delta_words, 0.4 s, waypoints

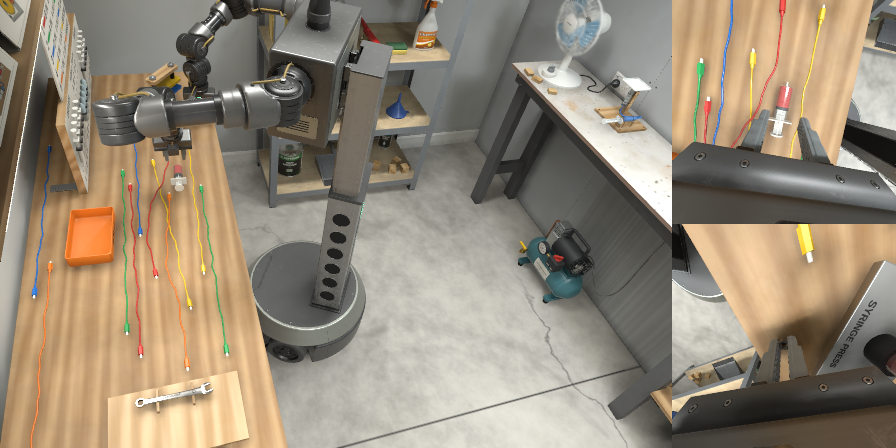R -372 1175 1591, 0 100 0, -99 0 -15, 12. L -388 1087 1257, -9 94 33, 97 0 25, 40. Base. Camera 2050, 9 73 68, 99 -12 0

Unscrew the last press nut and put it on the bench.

R left 1 down 12 cw 1 open 15 L right 0 B500500500
